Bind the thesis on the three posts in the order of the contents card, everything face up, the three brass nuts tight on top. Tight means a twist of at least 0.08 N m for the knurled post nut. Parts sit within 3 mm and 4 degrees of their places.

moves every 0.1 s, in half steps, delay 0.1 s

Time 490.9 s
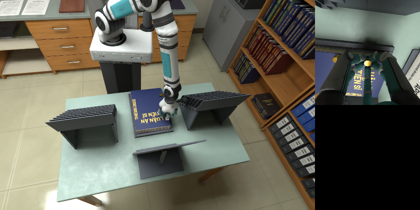C555 R531726388500600500449500414022t500481646i519494646m511515646r490515645l482494646e503569413

R498498501500396500500t500498501
R499498503500396500500i501500501m501502501
R499498503500396500500
R498498501500396500500l499500500
R498498501500396500500
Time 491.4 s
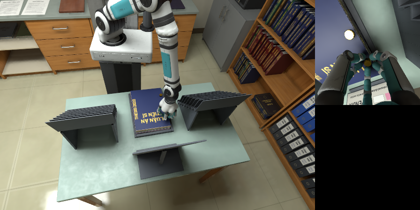C555 R532726388500600500543500410027t500478647i521494647m513518647r488517646l480493646e503569413

R499498503500396500500
R499496503500396500500
R498496501500396500500
R496498501499396498500
R499500503499396498500
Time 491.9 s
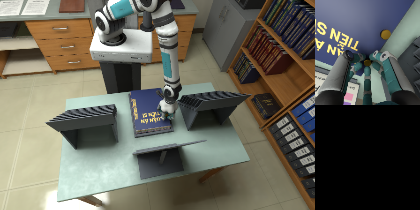C555 R531726388500600500600500494027t500478647i521494647m513518647r488517646l479493646e503569413

R499498503500396500500
R499498503498396501500
R498498501500396500500
R496498501500396500500
R496498501500396500500
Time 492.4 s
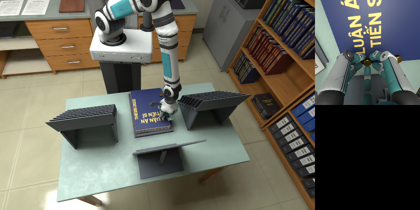C555 R531726388500600500561500579027t500478647i521494647m513518647r488517646l479493646e503569413

R499498503500394500500
R499498503499396498500
R499498503499396498500t500502500i497501500m499498500r501499500l502501500
R498498501500396500500t500505500i495501500m497496500r502497500l504501500
R498498501500400500500t500505500i494501500m497496500
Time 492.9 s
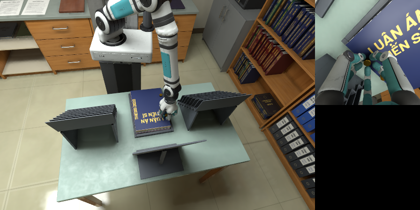C555 R532726388500600500478500598025t500479647i519494647m512517647r488517646l480493646e503569413

R499498503500434500500t500505500i495501499m497495499r502496500l504501500
Rr502497500l504502500
Rt500503498i495502497m497496498r502497498l504501498
Rt500506496i490503494m495493495r504494495l507503495
R496498501499504498500i491503495r504495496
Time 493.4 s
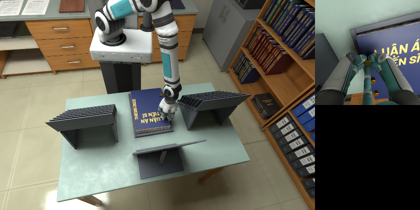C555 R532727388500600500443499582016t500484647i515495647m509513646r491513646l484495646e503569413

R498496501499538498500l506502496
R499496503500580500500l506501497
R499496503500600500500l507501497
R499496503500604500500t500506497i491504495m495493496r504493496l508501496
R499496503500604500500t500508496i489504494m494492495r505492495l510502495
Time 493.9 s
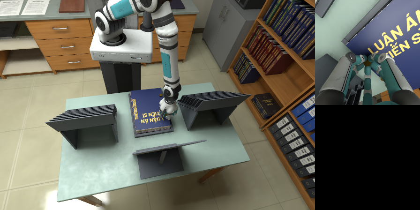C555 R531727388500600500497500600015t500484646i514495646m509512646r491513645l484495646e503569413

R499496503500604500500
R498496501500604500500r504492495
R498496501500604500500i490505494
R498496501500604500500
R498496501500604500500
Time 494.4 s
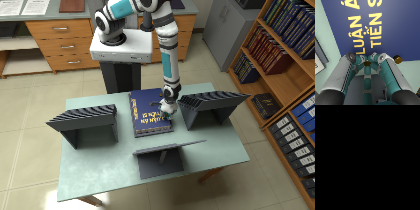C555 R531727388500600500586500551015t500485646i514495646m509512646r491513645l485495645e503569413

R498496501500606500500
R498496501500606500500
R498496501500604500500
R498496501500604500500
R498496501500604500500
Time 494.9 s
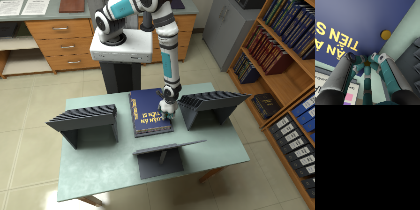C555 R532727388500600500590500457015t500485646i514495646m509513646r491513645l485495645e503569413

R496496501500604500500
R496496501499604498500
R496496501499604498500m494491494r504491495l508502495
R496496501500604500500
R496496501500606500500
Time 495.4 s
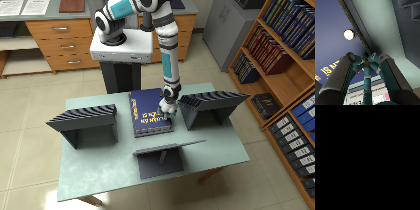C555 R532727388500600500515500401015t500484646i514495646m509512646r491513645l485495645e503569413

R496496501500606500500
R496496501500604500500
R497496503500604500500
R497496503500604500500
R497496503500604500500i490504494r504492496l508502496
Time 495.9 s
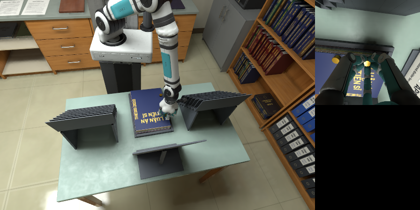C555 R532727388500600500434500425015t500484646i514495646m509512646r491513645l485495645e503569413

R497496503500604500500t500504498i495502497m497496497r502496498l504501498
R497496503500604500500t500499500i500501500m500500501r500500499l499500500
R497496503500572500500i501500500m500501500r500501500
R497496503500494500500m500501500r499500500
R497498503500426500500t500499500i500500499m500501499r499500500l499499500
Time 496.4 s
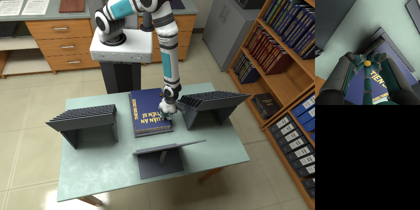C555 R532726388500600500401500486018t500483647i516495647m510514647r490514645l483495645e503569413

R499498503500398500500i501500500m501501500r499501500l498499500
R498498501500394500500t500497499i503499499m502502499r498502500l497499500
R498498501500396500500r499501500l499500500
R498498501500396500500t500498500r499501500
R499498503500396500500t500498501i502499501m501502501r499502501l499500501
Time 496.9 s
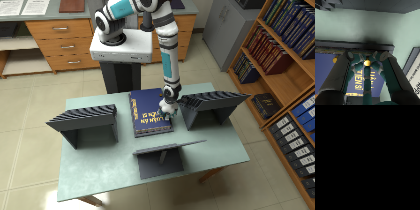C555 R531726388500600500455500411023t500480646i519494646m511516645r489515645l481494645e503569413

R499498503500396500500m501502501
R498498501500396500500r499502501l498499501
R498498501500396500500
R498498501500396500500
R499498503500396500500m501500500
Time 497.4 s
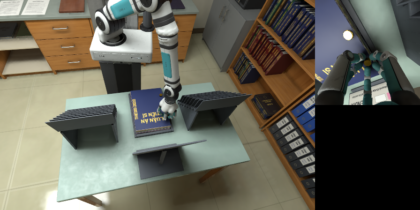C555 R532727388500600500548500412027t500478647i520493647m512518646r488517646l480493646e503569413

R499498503500396500500
R497498503500396500500
R496498501500396500500
R498498501500396500500
R499498503500396500500
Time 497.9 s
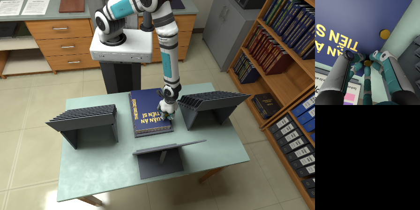C555 R531727388500600500600500490027t500478647i520493647m513517646r488517646l479493646e503569413

R499498503500396500500
R499498503500396500500
R498498501500396500500
R498498501500396500500
R498498501500396500500
